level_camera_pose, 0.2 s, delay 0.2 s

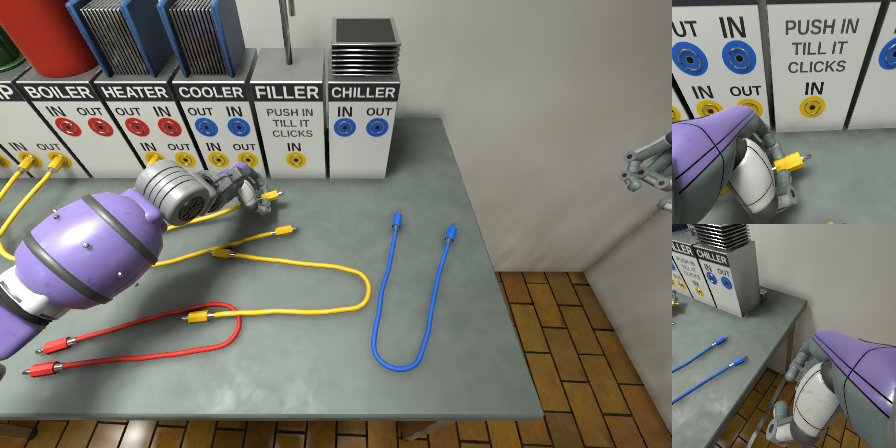R 400 309 279, -42 87 -26, -17 20 96, 16, tips 17 25 106, 17 69 108, 6 43 75, -10 40 66. L -133 472 428, 51 85 12, 24 0 -97, 3, tips 17 -34 106, 18 -59 108, 7 -45 63, -10 -43 55. Base. Head 0 52. Camera 500, 0 79 62, 100 0 0
R600577320458587474483520596016t500500500i500500500m500500500r500500500 L467618357551585512524500403003t500500500i500500500m500500500r500500500 B500500500 E500500

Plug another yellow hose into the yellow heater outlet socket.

Rm500500499 L453610356538589527558500419000t502483490i504519487m500499499 E501500
